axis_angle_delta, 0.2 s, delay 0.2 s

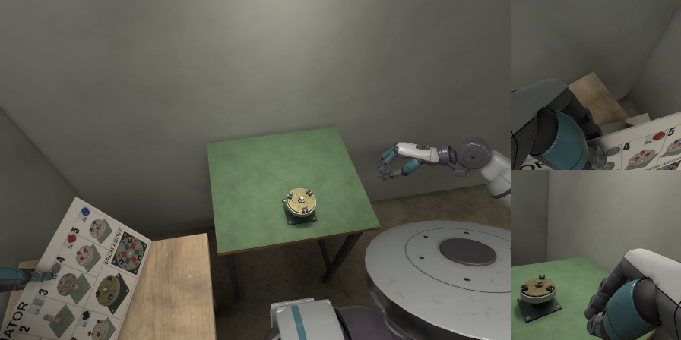R 565 -222 185, -8 50 -86, 75 60 28, 0, tips 20 51 152, 30 65 155, 5 64 154. L 331 768 279, 28 -52 -80, -24 -85 47, 0, tips 22 -48 153, 30 -66 155, 6 -68 154. Base. Camera 45 285 1029, 58 -8 -81, -14 -99 0

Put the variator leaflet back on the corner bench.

right position: 0.0 -0.1 0.0; thumb: 0.1 0.2 0.0; index: 0.0 -0.2 0.0; middle: 0.1 -0.1 -0.1
left position: -1.3 -4.4 1.9; rotation: 0.96 -0.26 0.01 10.2; gripper: 0.0; thumb: 0.1 -0.9 -0.4; index: 0.0 0.8 -0.3; middle: 0.0 0.2 -0.1
base: 0.0 0.0 0.0
